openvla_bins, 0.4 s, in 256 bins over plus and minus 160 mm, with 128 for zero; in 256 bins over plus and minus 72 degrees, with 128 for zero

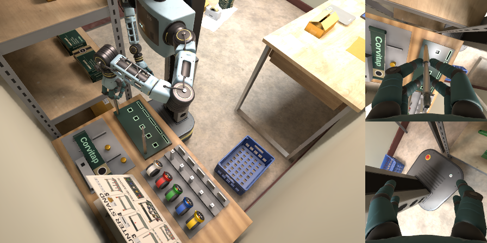R -272 -305 1679, 23 88 42, -92 5 40, 112, tips 19 -66 131, 19 66 131, -19 66 131, -19 -66 131. L -295 -121 1024, -9 52 85, 59 -66 46, 9, tips 19 13 130, 19 -12 131, -19 -6 128, -19 6 128. Base. Camera 1880, 9 -52 -85

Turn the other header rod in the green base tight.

128 128 128 128 128 128 255 128 128 128 128 128 128 128 128 128 128 128 128 117 130 125 121 172 200 0 128 128 128 128 128 128 128 128 128 128 128 128 128 128 128
